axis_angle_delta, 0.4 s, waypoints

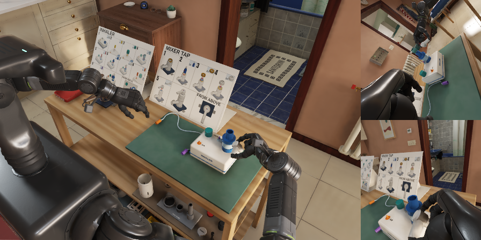R 545 -205 166, -8 74 -67, 96 25 16, 34, tips 15 12 124, 15 78 126, 7 45 63, -10 43 56, -22 42 51. L 433 161 203, 34 -11 -93, -39 89 -25, 33, tips 15 -13 124, 15 -80 125, 6 -44 74, -10 -40 66, -22 -39 59. Base. Camera -96 -452 883, 59 46 -66, 61 -79 -1

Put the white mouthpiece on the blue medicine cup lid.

right position: 1.3 1.7 5.0; rotation: 0.92 0.32 -0.24 24.6; gripper: 1.9; thumb: 0.1 1.7 -0.2; index: 0.2 -1.9 -0.3; middle: 0.0 -0.1 0.0; ring: 0.0 0.0 0.0; little: 0.0 0.0 0.0
left position: 0.0 0.0 0.0; thumb: 0.0 0.0 0.0; index: 0.0 0.0 0.0; middle: 0.0 0.0 -0.1; ring: 0.0 0.0 0.0; little: 0.0 0.0 0.0
base: 0.0 0.0 0.0
